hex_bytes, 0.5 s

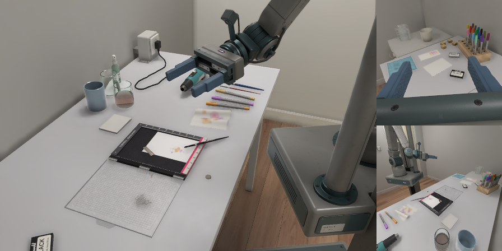R -10 314 614, -78 17 -60, -60 0 80, 79. Camera 1428, 0 57 82, 100 0 0

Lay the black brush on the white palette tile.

380A614AF7855F5823745
